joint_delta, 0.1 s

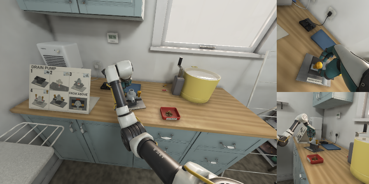R joints 62 0 84 -16 -105 17, 637 -273 142, 0 0 -100, 90 -44 0, 29, tips 11 24 124, 25 69 125, 5 67 125, -10 42 57, -22 41 51. Torso joints 267. Base. Head -32 28. Camera 122 -51 504, 69 -46 -55, -53 -85 5

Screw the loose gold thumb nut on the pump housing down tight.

R565492473489463490510t504496500i499505500m501507500r500498506l501498506 B500500500
